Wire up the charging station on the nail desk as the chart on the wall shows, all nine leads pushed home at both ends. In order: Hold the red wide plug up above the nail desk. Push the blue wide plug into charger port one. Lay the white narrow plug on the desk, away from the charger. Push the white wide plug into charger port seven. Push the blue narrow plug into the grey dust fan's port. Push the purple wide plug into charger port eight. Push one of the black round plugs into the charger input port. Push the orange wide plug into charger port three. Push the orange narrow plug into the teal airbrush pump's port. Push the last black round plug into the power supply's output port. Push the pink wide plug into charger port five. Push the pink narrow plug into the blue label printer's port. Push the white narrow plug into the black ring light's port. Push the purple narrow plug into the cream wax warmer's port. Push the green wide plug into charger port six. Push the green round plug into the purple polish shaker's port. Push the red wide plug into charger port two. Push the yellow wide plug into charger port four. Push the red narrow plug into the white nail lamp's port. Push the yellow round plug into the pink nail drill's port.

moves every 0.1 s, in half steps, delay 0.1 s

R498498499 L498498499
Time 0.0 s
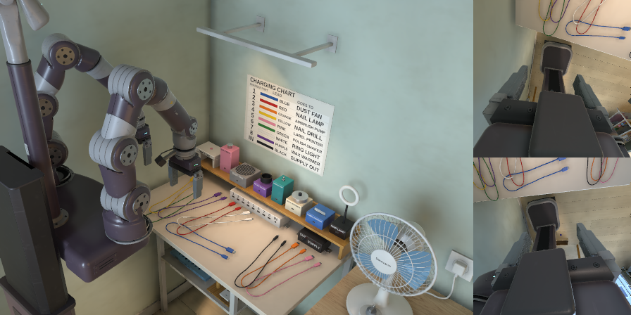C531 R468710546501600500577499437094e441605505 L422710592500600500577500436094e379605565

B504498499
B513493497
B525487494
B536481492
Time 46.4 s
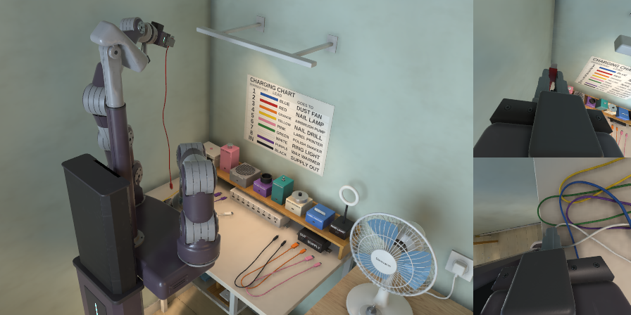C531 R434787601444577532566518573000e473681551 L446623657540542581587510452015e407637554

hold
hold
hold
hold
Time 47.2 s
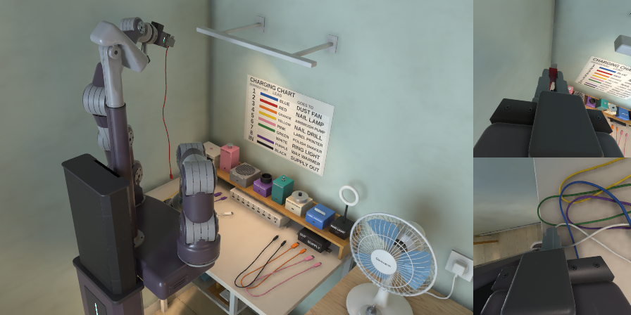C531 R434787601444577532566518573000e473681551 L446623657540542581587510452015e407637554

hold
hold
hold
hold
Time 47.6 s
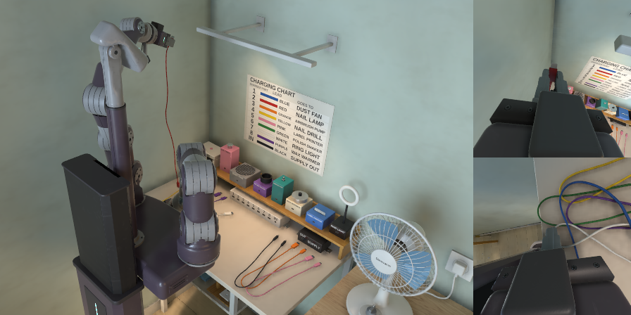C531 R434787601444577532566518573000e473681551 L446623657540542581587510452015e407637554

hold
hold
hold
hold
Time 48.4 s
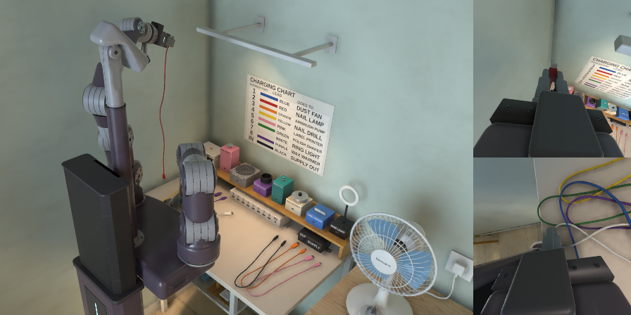C531 R434787601444577532566518573000e473681551 L446623657540542581587510452015e407637554

hold
hold
R511482497
R524462496499502499500
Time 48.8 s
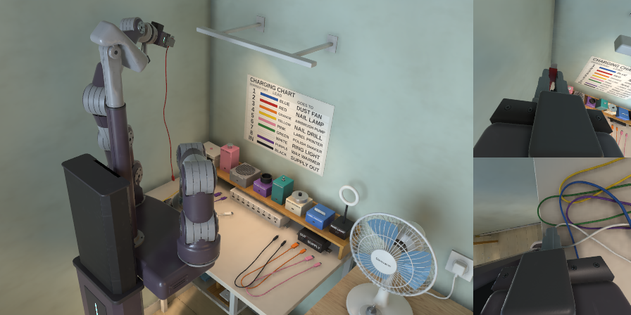C531 R434787600445577531566518573000e473681551 L446623657540542581587510452015e407637554

R538452502493512496500
R548454507486524491500
R561458511478538485500
R568464513471550481500
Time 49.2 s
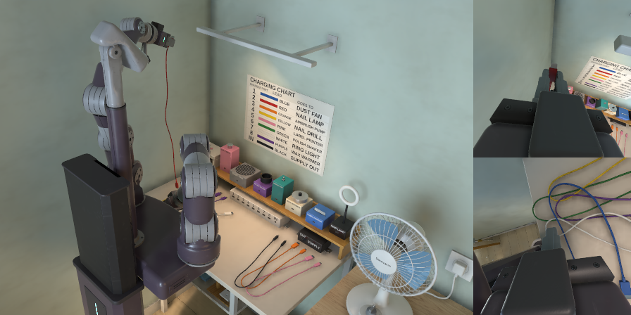C531 R443777601452582532576520562000e476672548 L446623657540542581587510452015e407637554

R571468505466556482500
R571468493464558485526
R570468483463558491500
R568472479465560495500
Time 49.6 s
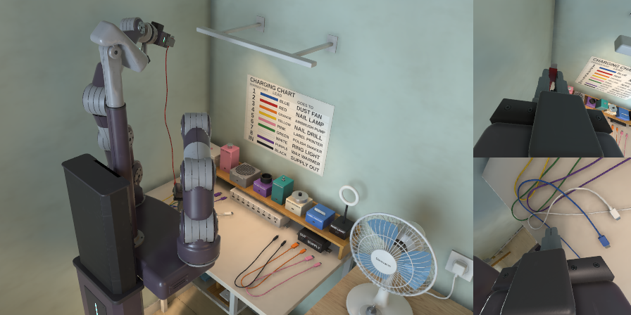C531 R458769601474593525596521521016e476656553 L446623657540541582587510452015e407637554

R563482479472564496500
R554490484477568497500
R546496490486570497500
R540502495492570497500
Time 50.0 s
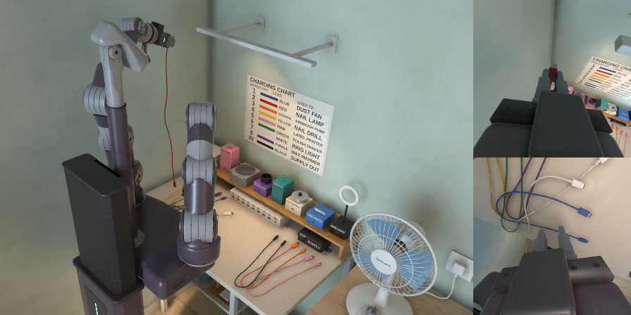C531 R471766598486598516594519470026e480649556 L446623657540542581587510451015e407637554

R534508498494572494500
R531510501497570494500
R528512501497570494500
R528512501497570491500
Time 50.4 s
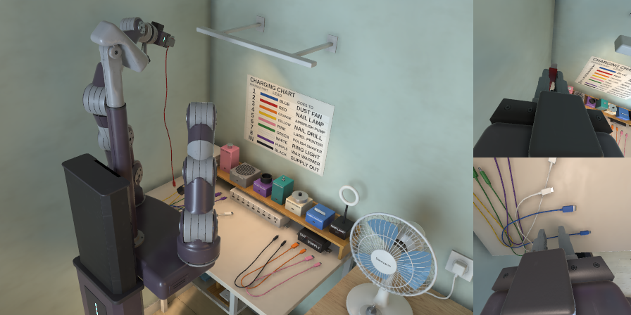C531 R478768598497599517566514426026e480649556 L446623657540542581587510452015e407637554

R527514502497570491500
R524514502497570491500
R523514503496572490500
R521514502495570491500
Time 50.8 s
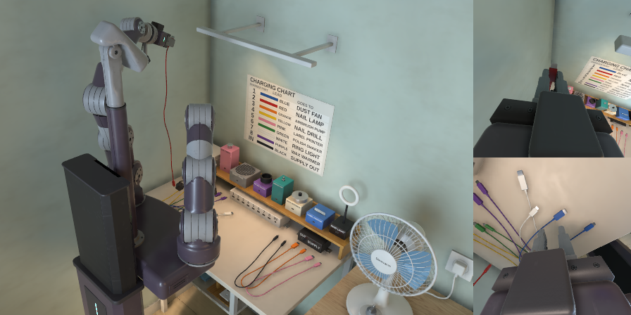C531 R484771599511599512520509403026e479652560 L446623657540542581587510452015e407637554

R523516501495570491500
R521516499492570491500
R520516500490570493500
R517514500492568494500
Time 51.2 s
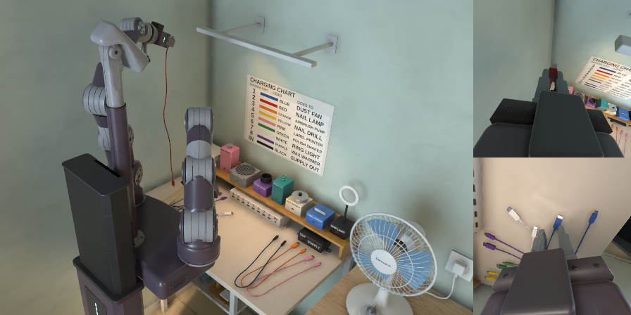C531 R488774599520598497468504405026e478657566 L446623657540542581587510452015e407637554

R516514499493562496500
R513512499494554497500
R510508499496540498500
R507504499497526500500
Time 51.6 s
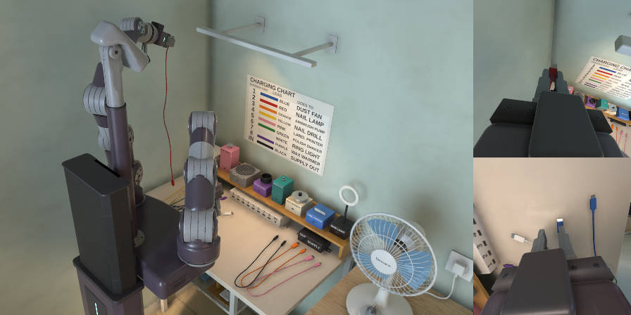C531 R491777599518597483430501428026e480663571 L446623657540542581587510451015e407637554

R503502497499512499500
R500500497500504500500
hold
hold
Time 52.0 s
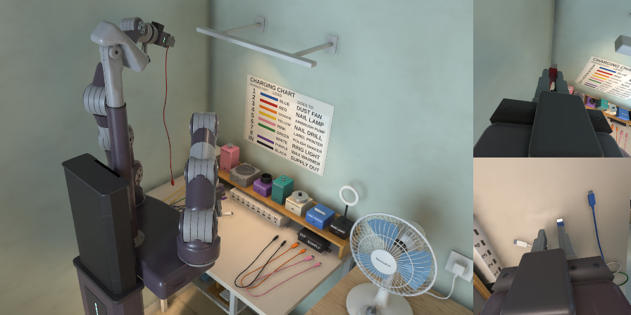C531 R492778599517597480424500435026e481665573 L446623657540542581587510451015e407637554

hold
hold
hold
hold
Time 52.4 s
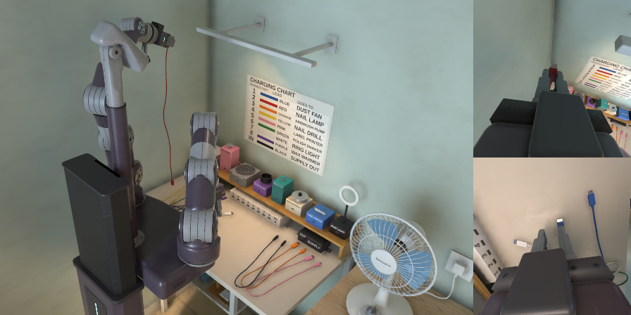C531 R492778599517597481424500435026e481665572 L446623657540542581587510452015e407637554

hold
hold
hold
hold
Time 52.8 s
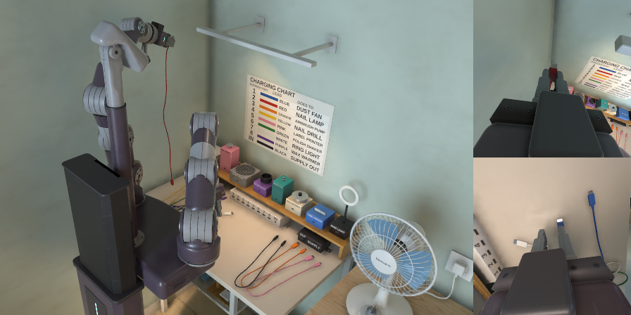C531 R492778599517597481424500435026e481665572 L446623657540542581587510451015e407637554

hold
hold
hold
hold
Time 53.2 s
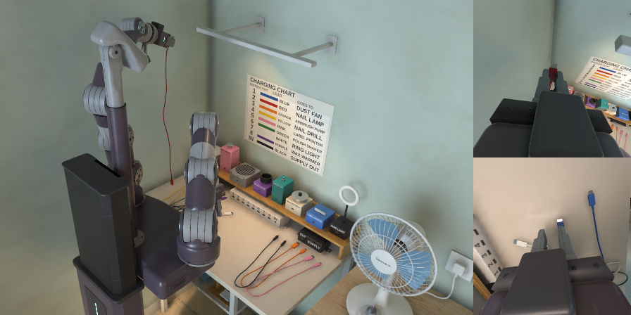C531 R492778599517597481424500435026e481665572 L446623657540542581587510452015e407637554

R489498494500498500500
R476498490
R475498488501498499500
R480498491
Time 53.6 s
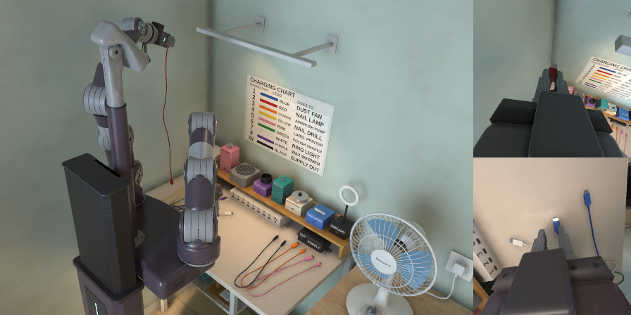C531 R489778598517597481425500434026e480664572 L446623657540542581587510452015e407637554

R489498494500498500500
hold
hold
hold
hold
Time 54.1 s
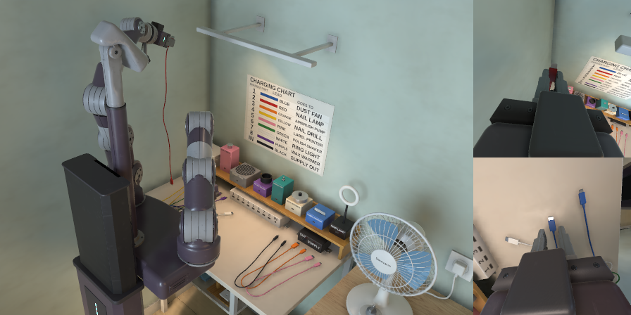C531 R487778597518597481426501433026e478664572 L446623657540542581587510451015e407637554

hold
hold
R501514499
R503532497
R503538497500498500500
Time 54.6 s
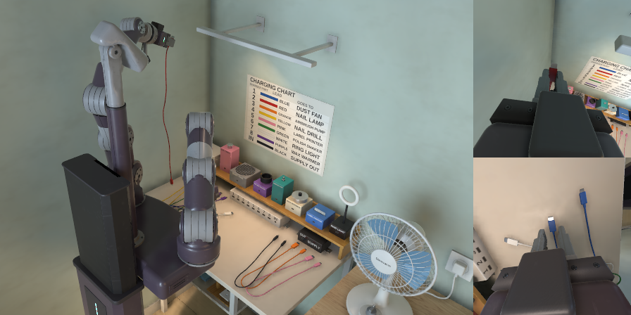C531 R487780597518597481426501433026e478665572 L446623657540542581587510452015e407637554

R501536499
R502528496
R503518494
R502512496
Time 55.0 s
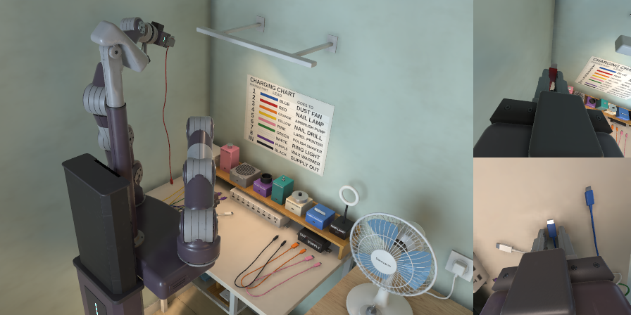C531 R487787597518596481426500432026e478670576 L446623657540542581587510451015e407637554

R503508497
R503504497
hold
hold
hold
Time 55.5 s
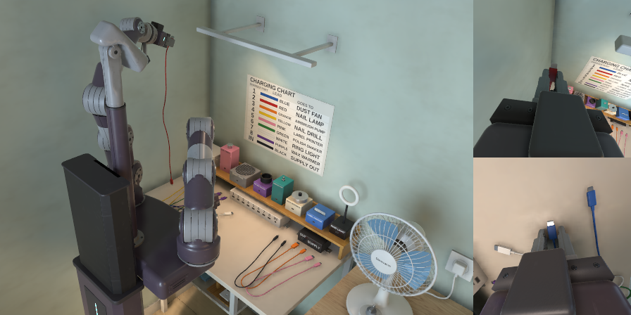C531 R487789597518597481427501432026e478672577 L446623657540542581587510452015e407637554

R500502497500500500474
hold
hold
hold
hold
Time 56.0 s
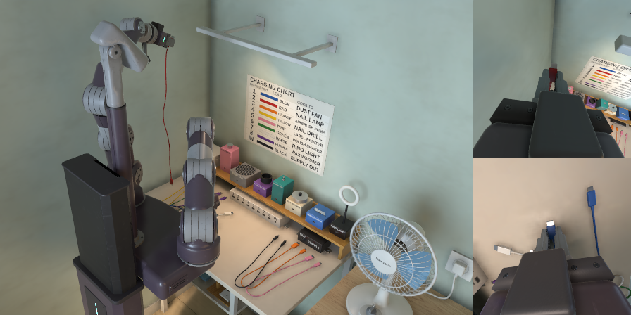C531 R487789597518597482427501432015e478671577 L446623657540542581587510451015e407637554

hold
R497480500
R493456504500496500500
R491444505500488500500
R494444503497478500500
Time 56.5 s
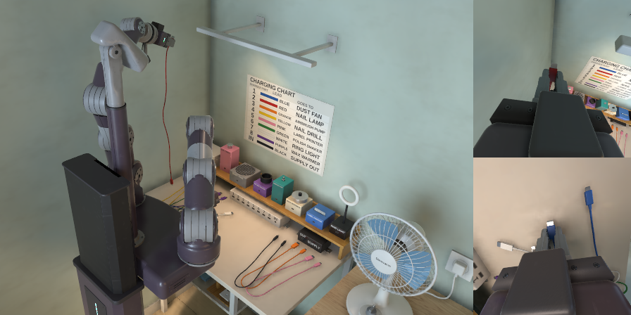C531 R487784598518597482427501431015e477668575 L446623657540542581587510451015e407637554

R501458513499462501500
R509474527500448500500
R515488541500438500500
R519496551500432500500
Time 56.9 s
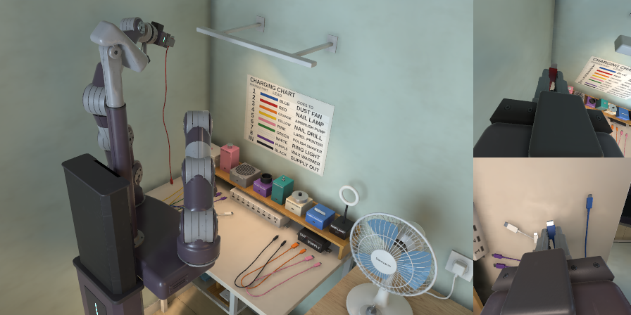C531 R487775601522597487449500414015e476663570 L446623657540542581587510452015e407637554

R521500557500432500500
R521502560503430500500
R521502560503430500500
R521502560503430500500
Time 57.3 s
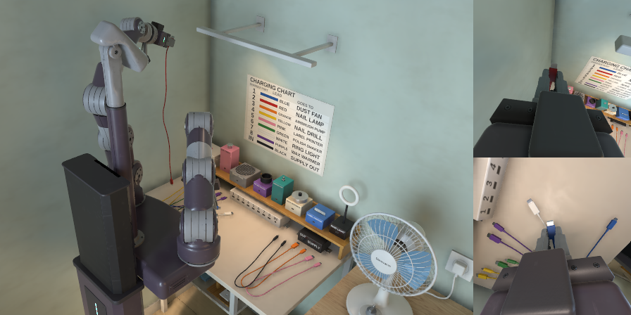C531 R491775613526597499498499400015e478665572 L446623657540542581587510451015e407637554

R521504560503430500500
R525508561503430500500
R533510560503440500500
R535512555500450500500
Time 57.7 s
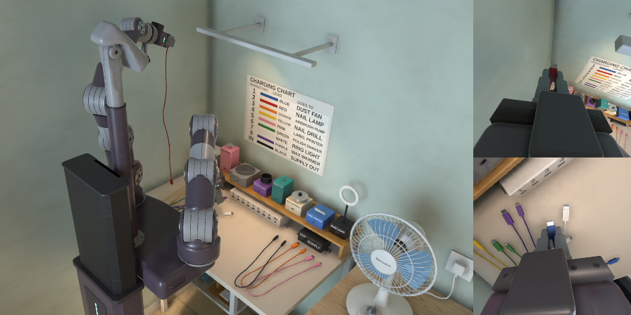C531 R496777627523597512549499413015e482668575 L446623657541542581587510451015e407637554

R532512542500466500500
R523510527503480500500
R515504513
R506500503503498500500
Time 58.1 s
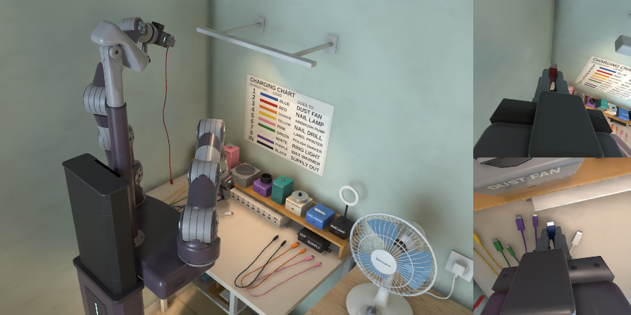C531 R502780636519597517571499429015e487674578 L446623657540542581587510451015e407637554

hold
R500498497500500500500
hold
hold
hold
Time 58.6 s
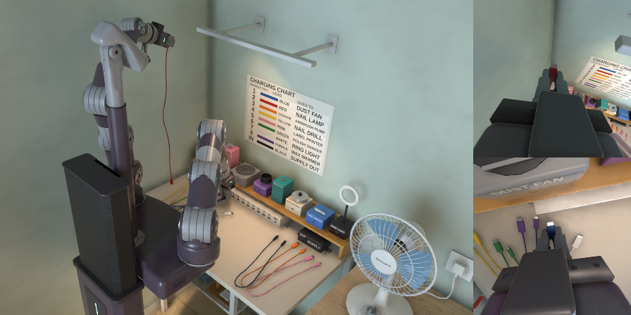C531 R503780637518597518572500430015e487674579 L446623657540542581587510451015e407637554

hold
hold
R499498496
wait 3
R504510502
R507522504
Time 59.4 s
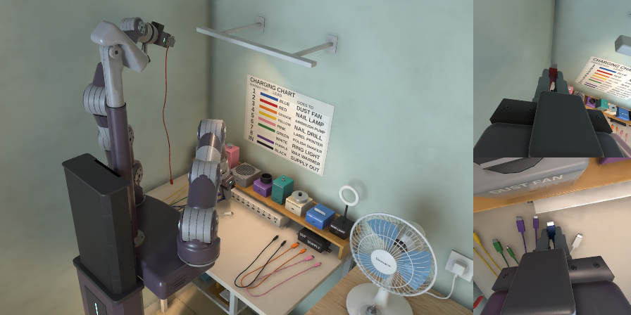C531 R503780637518597518571500430015e487674578 L446623657540542581587510451015e407637554

R507522504
R506512503
R506504503
R506500503
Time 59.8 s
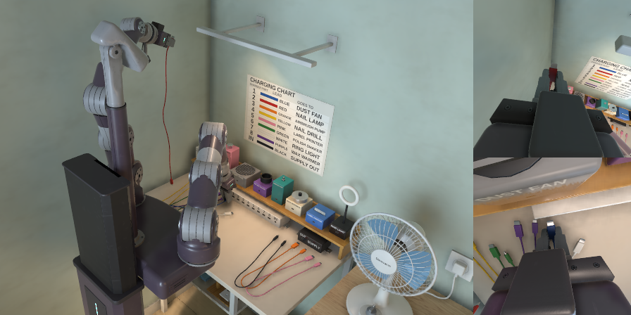C531 R504784638518597518571500430015e488678580 L446623657540542581587510451015e407637554

R506498506
R506498506
R508498506
R508498506
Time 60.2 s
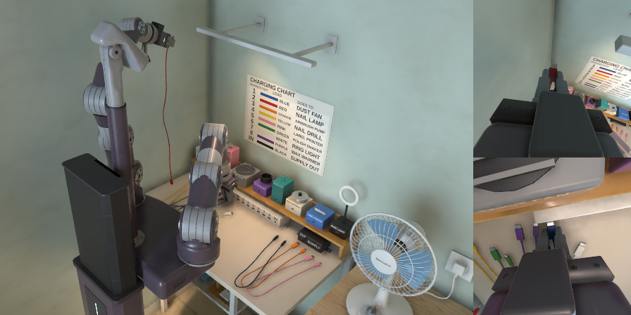C531 R505784639518597518572500430015e489679581 L446623657540542581587510451015e407637554

hold
R506498503
hold
hold
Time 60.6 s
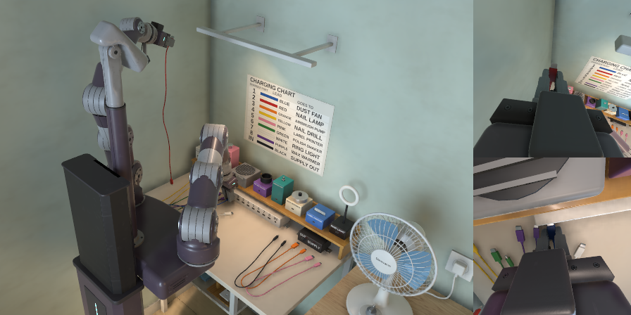C531 R506784640518597518572499430015e489680581 L446623657541542581587510452015e407637554

R508498506
R511498509
R514498512
R515498513
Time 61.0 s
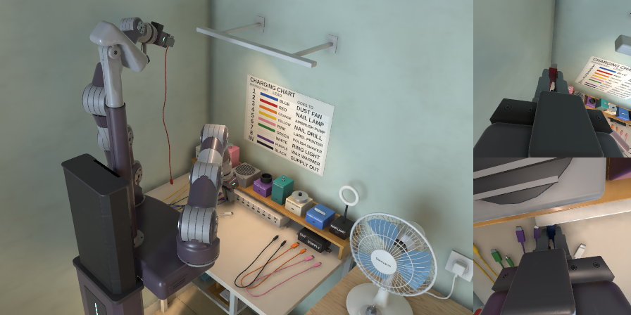C531 R506784640518597517572499430015e490680581 L446623657541542581587510452015e407637554

R515498513
R510498507
R506498503
R501498499
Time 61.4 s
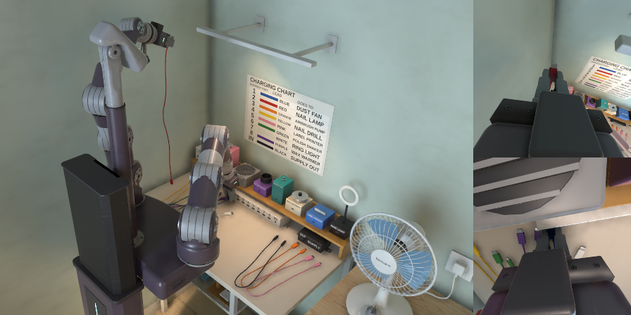C531 R507784641517597517572499430015e490681582 L446623656541542581587510452015e407637554

hold
hold
hold
R501498499500500500510
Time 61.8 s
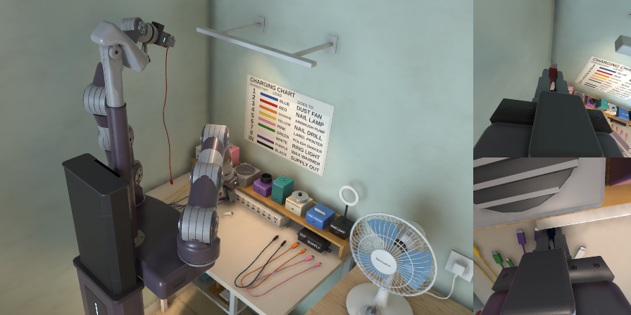C531 R507784641518597518572500430015e490680582 L446623657540542581587510451015e407637554

R501498499500500500504
hold
hold
R499496496
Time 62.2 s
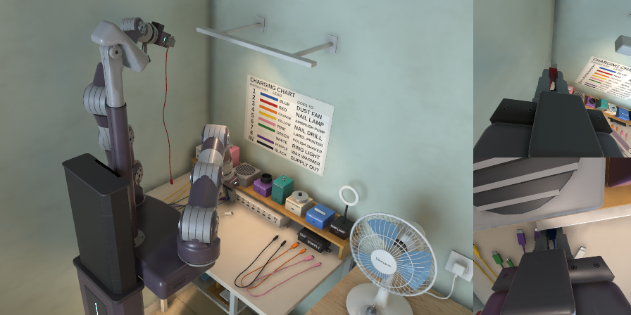C531 R507784641518597518572500430019e490681582 L446623657540542581587510451015e407637554

R496480493500502500500
R490464487500506500500
R479464473500524500500
R470474460500542500500
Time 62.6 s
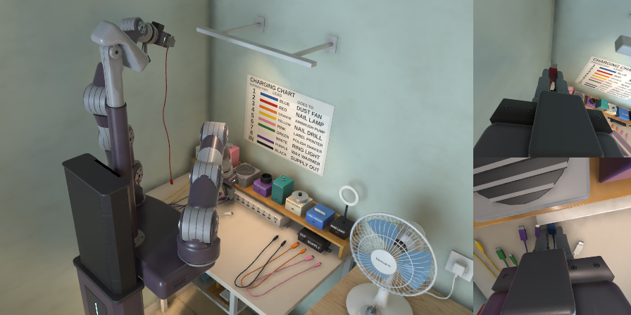C531 R506779639519597517568500427019e489677580 L446623657540542581587510451015e407637554

R466484452500556500500
R464490448500566500505
R467494451499570499500
R470496457499570499500
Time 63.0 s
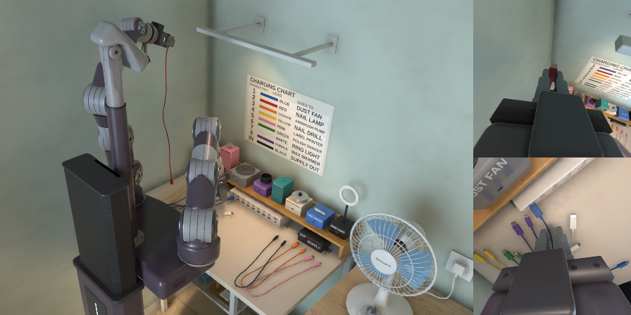C531 R498776630525596508531500405024e483671577 L446623657540542581587510452015e407637554

R473498460499570501500
R477500461499570501500
R477500464500570500500
R477502464500568500500
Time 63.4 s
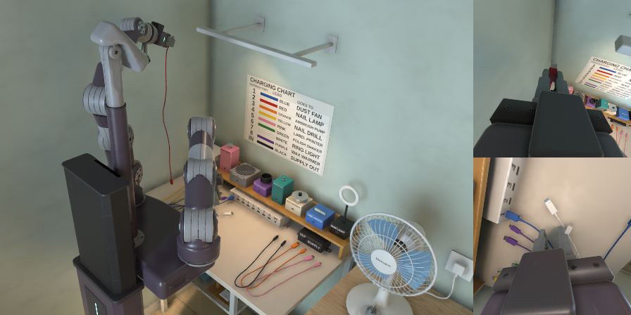C531 R492776622526596495479500402024e479671577 L446623657540542581587510452015e407637554

R478500468500562500500
R482500473499552501500
R488500481499540501500
R493500487500526500500
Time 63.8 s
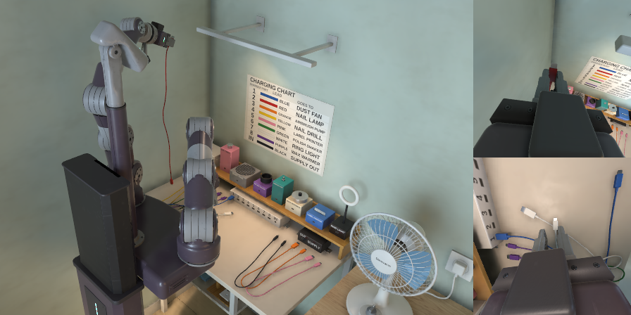C531 R488777615521597485439501421024e478671577 L446623657540542581587510451015e407637554

R496500493500512500500
hold
R500498497
hold
hold
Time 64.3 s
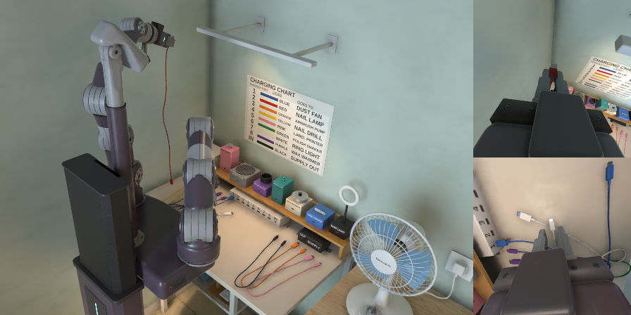C531 R487777615520597483433500426024e478672577 L446623657540542581587510451015e407637554

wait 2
R500514500
R499530501
R499538501
R499536499
